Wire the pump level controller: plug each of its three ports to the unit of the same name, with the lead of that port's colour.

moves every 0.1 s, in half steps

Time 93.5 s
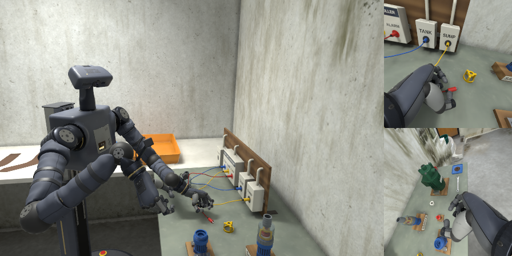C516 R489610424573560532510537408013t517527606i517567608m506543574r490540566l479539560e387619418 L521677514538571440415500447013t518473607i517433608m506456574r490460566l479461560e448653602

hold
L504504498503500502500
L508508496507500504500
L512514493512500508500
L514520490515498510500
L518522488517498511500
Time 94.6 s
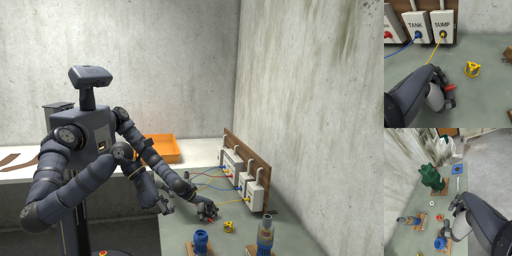C516 R489610424573560532510537408013t517527606i517567608m506543574r490540566l479539560e387619418 L526687511529584454416500446013t518473607i517433608m506456574r490460566l479461560e452648590

L499514502
hold
hold
Lt500496500i501504500
Lt500495500i501505500
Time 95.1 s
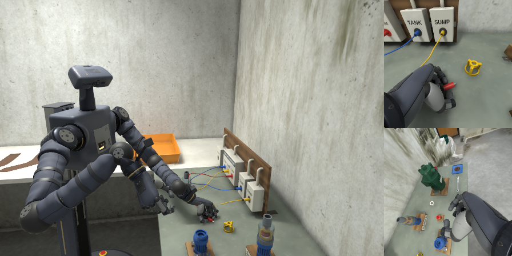C516 R489610424573560532510537408013t517527606i517567608m506543574r490540566l479539560e387619418 L526689511530584454416500445011t518471607i518435608m507456574r490460566l479461560e451649590

hold
Li500505500
Lt499498500i500505500
Li500505500
Li500501500
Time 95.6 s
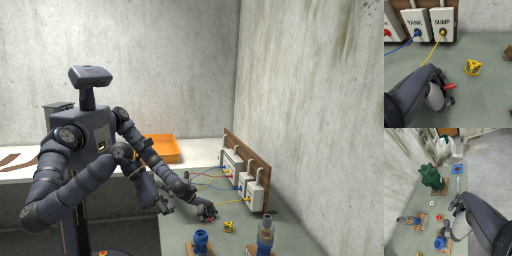C516 R489610424573560532510537408013t517527606i517567608m506543574r490540566l479539560e387619418 L526689511530584454416500445004t518468607i518442608m507456574r490460566l479461560e451649590

Lt500496498i501505498m500500499r500500499l500500499
Lt501491495i502509495m500500497r500500497l500500497
Lt501489494i502511494l501500497
Lt501492496i502509495m500500497r500500497l501499497
Lm500500497r500500497l501499497
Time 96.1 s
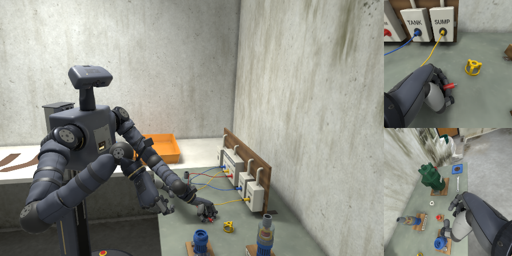C516 R489610424573560532510537408013t517527606i517567608m506543574r490540566l479539560e387619418 L526689511530584454416500445002t518466605i519443607m507456571r490460563l479461557e451649590

Lm500500497
Lt501492497m500500497r500500497l500500498
Lm500500497r500499497l500500498
L500498500t501490495i501511494m500500497l500499498
L500484500t501489495i501512494m500500497r500499498l500499498e509492504
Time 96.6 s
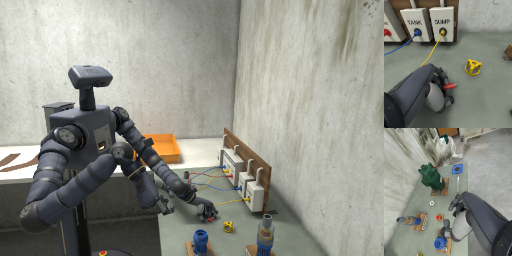C516 R489610424573560532510537408013t517527606i517567608m506543574r490540566l479539560e387619418 L526689511529584454416500445002t518466606i520443608m507456566r490459558l478460553e451649590

L501468498t501491496i501510495m500500497r500499498
L504442498498500499500t501490496i500510495m500499498l500499499
L505420496497498498500m500499498r500499499l500499499
L511396491491496496500r500499499e523478498
L516384487486496496500e527472492
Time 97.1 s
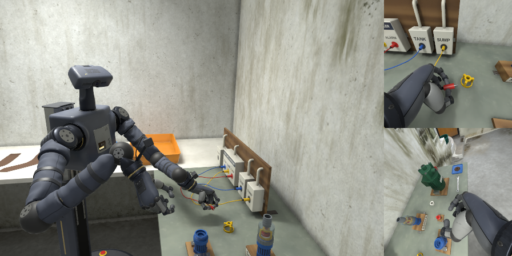C516 R489610424573560532510537408013t517527606i517567608m506543574r490540566l479539560e387619418 L528669509532581451417499444002t517466606i520443608m507455562r490458556l478458551e455645591

L522378493484494495500e528468490
L522378500483492496500e528468490
L526378512483490496500e529466493
L528380523485488497500e528464497
L531384537486488496500e529462503
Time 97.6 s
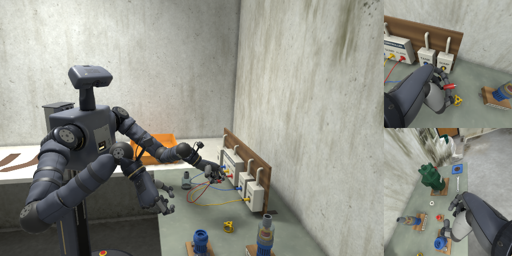C516 R489610424573560532510537408013t517527606i517567608m506543574r490540566l479539560e387619418 L535636512539572443422493437002t517466606i520443608m507455562r490458556l478458551e463636589

L530390549486486496500e529462510
L533396563487484498500e528462519
L534404573488484499500e533450536
L533414584489482498500e531452547
L533420591489480498500e523462544
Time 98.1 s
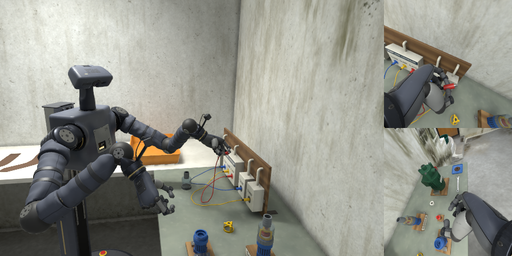C516 R489610424573560532510537408013t517527606i517567608m506543574r490540566l479539560e387619418 L544610531550564442433487427002t517466606i520443608m507455562r490458556l478458551e471625596

L531430597488480499500e515472539
L531434602490480501500e511474541
L529444608491478499500e509476544
L526452613491478499500e505480547
L521458617490478501500e501484549
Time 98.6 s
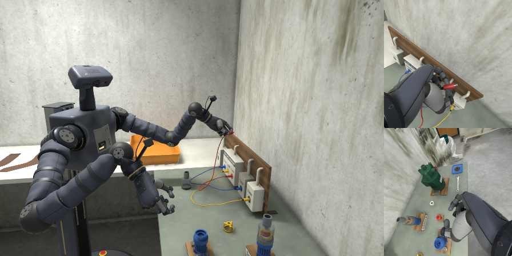C516 R489610424573560532510537408013t517527606i517567608m506543574r490540566l479539560e387619418 L553594559561559447447479417002t517466606i520443608m507455562r490458556l478458551e474618607

L516466621492478502500e499486552
L512478623492478502500e495490554
L507488624492478504500e490496556
L499498624491478506500e484502557
L492506624491480506500e479506561
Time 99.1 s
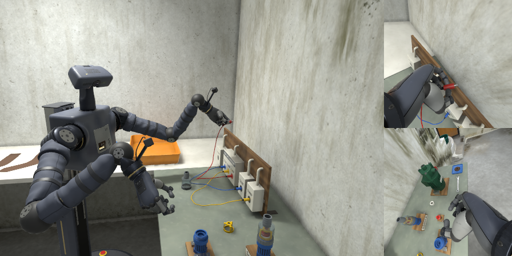C516 R489610424573560532510537408013t517527606i517567608m506543574r490540566l479539560e387619418 L555590589568557454464472411002t517466606i520443608m507455562r490458556l478458551e472616622

L486516623493480507500e474510562
L482524622493482510500e469514561
L477534619493482510500e463518560
L473542617491484511500e459520559
L469550612491484511500
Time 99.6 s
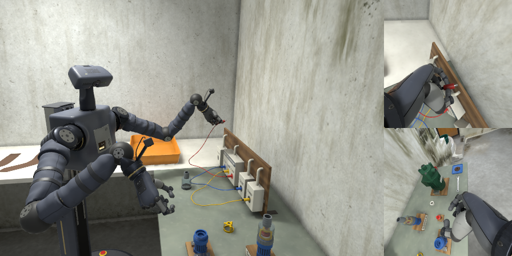C516 R489610424573560532510537408013t517527606i517567608m506543574r490540566l479539560e387619418 L549599625570560461483461409002t517466606i520443608m507455562r490458556l478458551e463620639

L468556606491484513500
L467564601491486513500
L468574596490486515500
L469584587488486514500
L470592578488488514500t502488494i501513493r500499499e448530528
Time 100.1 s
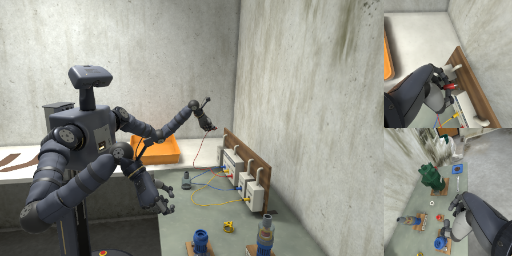C516 R489610424573560532510537408013t517527606i517567608m506543574r490540566l479539560e387619418 L541619650567565464499451413002t517466606i520443608m507455562r490458556l478458551e450628650

L471604565487490516500t502489494i501512493e451532520
L474610550486492517500e457532510
L478618533485494519500t501490495i502511494e465534498
L481622521485496519500t501489495i502512493e471532493
L483624508485498519500t501490496i502511494
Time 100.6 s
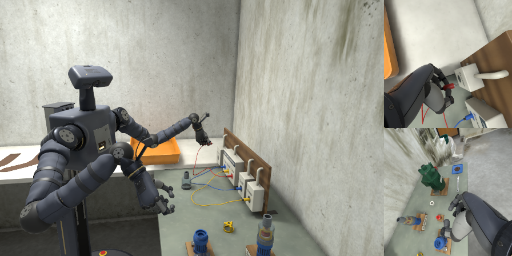C516 R489610424573560532510537408013t517527606i517567608m506543574r490540566l479539560e387619418 L534650661558570458513441420002t517466606i519443608m507455562r490457556l478458551e439637652

L488620497483498518500t501489495i502512493
L503604495487500516500t501490496i502511494
L519584496491500511500t501489495i503512493
L529552500t501487493i502514491
L528528502499500502500t502485492i501515490
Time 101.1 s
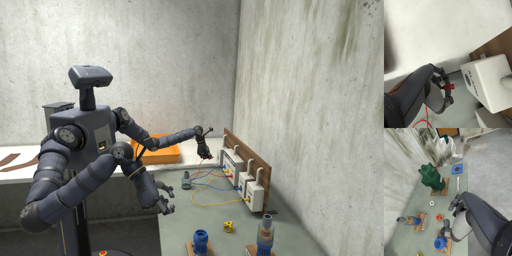C516 R489610424573560532510537408013t517527606i517567608m506543574r490540566l479539560e387619418 L538672660551571451519436426002t516466606i521444608m507455562r490457556l478458551e440641647

L517508504t503483490i500517488
Lt503487494i502513492
Lt503491495i502510494
L500498500
hold
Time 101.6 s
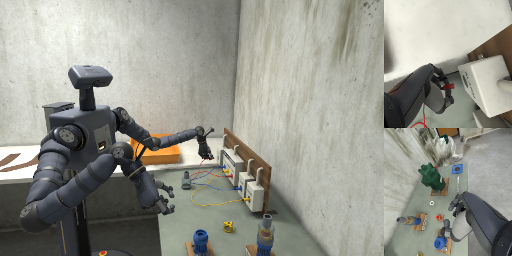C516 R489610424573560532510537408013t517527606i517567608m506543574r490540566l479539560e387619418 L539672660551571452519436426002t517466606i519443608m507455562r490457556l478458551e442640646

Lt501490496
hold
L508498503501498503500
L516498505499498504500
L520498506
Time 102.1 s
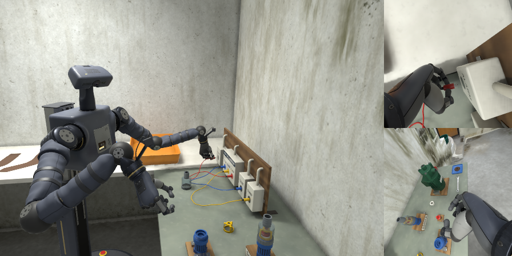C516 R489610424573560532510537408013t517527606i517567608m506543574r490540566l479539560e387619418 L541672661550572452521436426002t517466606i520443608m507455562r490457556l478458551e445638645

L518500505499498502500
L516498505
L512498503
L512498501
L510500499
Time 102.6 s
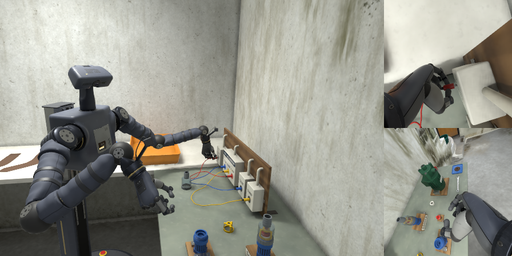C516 R489610424573560532510537408013t517527606i517567608m506543574r490540566l479539560e387619418 L545672661550572452522436427002t517466606i520443608m507455562r490457556l478458551e449635644

L509498501t502489495i501511493
Lt502487493i501514491
Lt503485492i502515490
L503498499t503483491i502517489
Lt504480488i503519486
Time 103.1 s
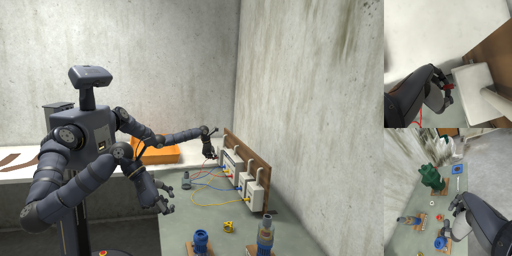C516 R489610424573560532510537408013t517527606i517567608m506543574r490540566l479539560e387619418 L545672662550572452522436427001t516465606i518443608m507455562r490457556l478458551e450635644

L504498498i504520486
L507496497
L512496496
L517496497
L520494499501500498500
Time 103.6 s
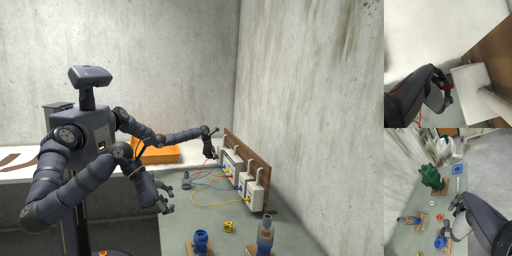C516 R489610424574560532510537408013t517527606i517567608m506543574r490540566l479539560e387619418 L546672661550572452523436427001t516465605i519443608m507455562r490457556l478458551e451634643

L522494500
L523494498
L524494499
L524494499
L523494498
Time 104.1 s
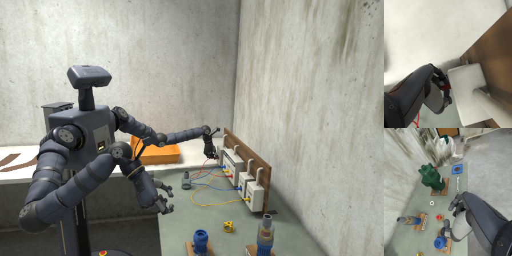C516 R488609424574560532510537408013t517527606i517567608m506543574r490540566l479539560e387619418 L548672662550573453523436427000t513464605i519443608m507455562r490457556l478458551e453632642

R506504499
hold
hold
L514496497t507484492i504518489
R506502502 L506496499t506486493i503517490
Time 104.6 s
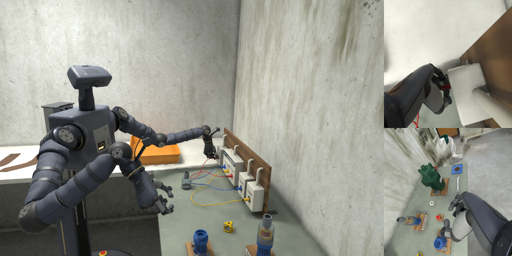C516 R488610424574560532510537408013t517527606i517567608m506543574r490540566l479539560e387619418 L548672662551572453523436426000t513464605i518443608m507455562r490457556l478458551e453632642

L500498500t506487494i503516491
L496500499i503515491
L496500499t505488494
Li502514492
Lt503491496i502511494
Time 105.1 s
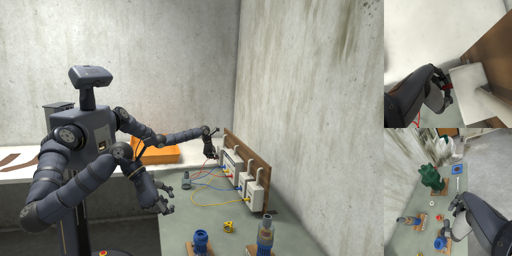C516 R489610424574560532510537408013t517527606i517567608m506543574r490540566l479539560e387619418 L547672661551572453522436426001t515465605i519443608m507455562r490457556l478458551e451634643

R502500501 L498500499t502495498i501507496
hold
Lt501495498
R498500499 L500500500t501498499i501503499
L500500500t501500500i502500500
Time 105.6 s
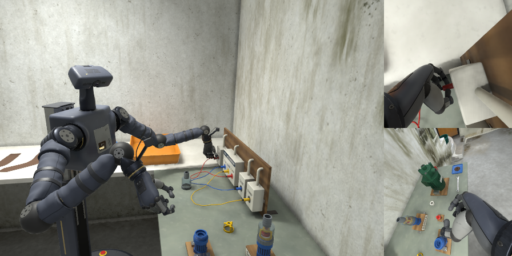C516 R489610424573560532510537408013t517527606i517567608m506543574r490540566l479539560e387619418 L547672662550572452522436426003t516466606i520442609m507455562r490457556l478458551e451634643

Lt500502500i501499500
Lt500504501i501498499
Lt500505501i501497500
Lt500507500i499492499m500501504r500502504l500501503
Lt501504500i498493500m500502507
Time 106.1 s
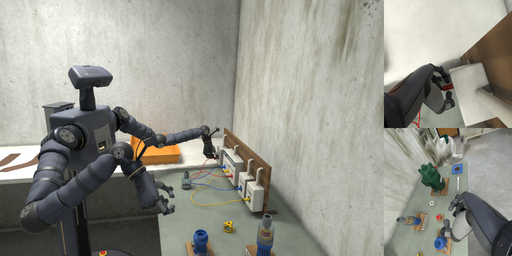C516 R489610424573560532510537408013t517527606i517567608m506543574r490540566l479539560e387619418 L547672662550572452522436426012t516473607i521435608m507456564r490458558l478459552e451634643

Lt501501499i497496499m500501509r500502507l501502506
Lt501499500l500500503
Li498500499m500500505r500501504l500500503
Ll500500502
L503500499i499500500r500500502
